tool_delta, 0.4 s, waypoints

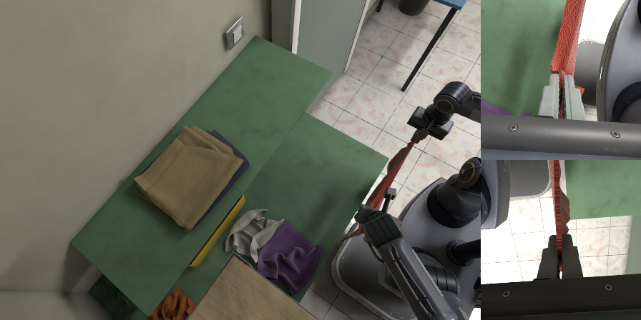R 498 992 484, -3 100 -5, -81 0 59, 3. L 315 983 232, 21 89 41, 89 -1 -45, 4. Base. Camera 2070, -9 91 40, 100 10 0

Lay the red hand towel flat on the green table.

R494494590500500500497 L459505574499493502497 B500500500
